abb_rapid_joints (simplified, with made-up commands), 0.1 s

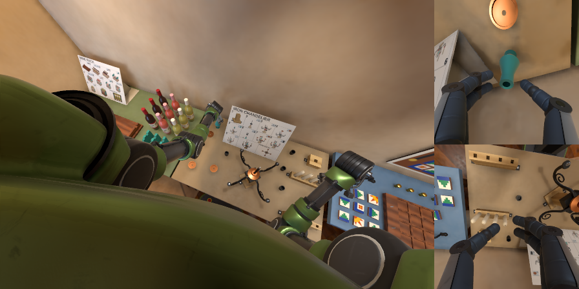R joints 21 -3 126 -31 -99 -135, 402 -399 1141, -1 3 -100, -21 98 3, 22, tips 0 -20 146, 12 19 146, -12 19 146. L joints 3 26 47 -31 -45 -101, 679 262 912, 20 -20 -96, 52 85 -7, 46, tips 0 32 146, 12 -31 147, -12 -31 146. Torso joints 844. Base. Camera 91 23 1828, 39 16 -91, 38 -92 0
T_ROB_R: MoveAbsJ [20.9,-2.6,126.2,-31.4,-98.7,-134.9], v10, fine, tool0;
T_ROB_R: g_MoveTo 21.7;
T_ROB_R: Set_thumb [0.0,-20.1,145.5];
T_ROB_R: Set_index [11.5,18.6,146.2];
T_ROB_R: Set_middle [-11.5,18.9,146.2];
T_ROB_L: MoveAbsJ [2.9,26.3,47.1,-31.3,-45.1,-100.9], v10, fine, tool0;
T_ROB_L: g_MoveTo 45.7;
T_ROB_L: Set_thumb [0.0,31.9,145.6];
T_ROB_L: Set_index [11.5,-30.6,147.0];
T_ROB_L: Set_middle [-11.5,-31.1,146.4];
Set_torso [844.3];
Set_base [0.0,0.0,0.0];

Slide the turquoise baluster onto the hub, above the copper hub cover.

T_ROB_R: g_MoveTo 22.1;
T_ROB_R: Set_thumb [0.0,-20.8,145.1];
T_ROB_R: Set_index [11.5,18.7,146.2];
T_ROB_R: Set_middle [-11.5,19.3,146.2];
T_ROB_L: MoveAbsJ [2.9,27.1,44.1,-32.6,-43.2,-99.2], v150, fine, tool0;
T_ROB_L: Set_thumb [0.0,32.5,145.3];
T_ROB_L: Set_middle [-11.5,-31.2,146.1];
Set_base [-0.1,0.0,0.0];
